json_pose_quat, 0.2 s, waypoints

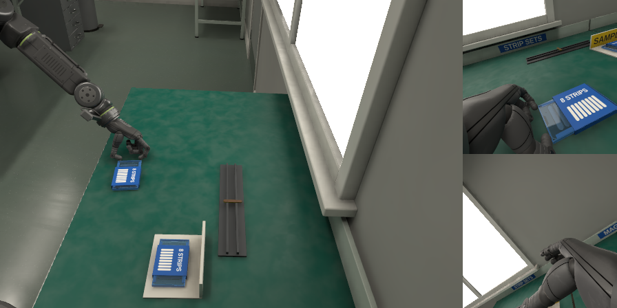R 486 -30 322, -15 98 -10, 98 16 8, 81, tips 13 -10 103, 18 89 104, 3 90 105, -11 90 102, -24 88 86. L 259 505 4, 24 -39 -89, -85 -52 0, 27, tips 13 -12 91, 13 -66 91, 5 -37 62, -8 -34 55, -18 -32 50. Base. Camera 803 -89 630, -31 73 -61, 90 42 5
{"right": {"position": [0.486, -0.030, 0.322], "rotation": [0.492, -0.460, -0.582, -0.456], "gripper": 0.081, "thumb": [0.013, -0.010, 0.103], "index": [0.018, 0.089, 0.104], "middle": [0.003, 0.090, 0.105], "ring": [-0.011, 0.090, 0.102], "little": [-0.024, 0.088, 0.086]}, "left": {"position": [0.259, 0.505, 0.004], "rotation": [0.115, 0.848, -0.475, 0.204], "gripper": 0.027, "thumb": [0.013, -0.012, 0.091], "index": [0.013, -0.066, 0.091], "middle": [0.005, -0.037, 0.062], "ring": [-0.008, -0.034, 0.055], "little": [-0.018, -0.032, 0.050]}, "base": [0.000, 0.000, 0.000]}

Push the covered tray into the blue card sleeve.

{"right": {"rotation": [0.492, -0.459, -0.582, -0.456]}, "left": {"position": [0.265, 0.496, 0.004], "rotation": [0.116, 0.848, -0.475, 0.205], "middle": [0.005, -0.037, 0.063], "ring": [-0.008, -0.034, 0.056], "little": [-0.017, -0.032, 0.050]}}
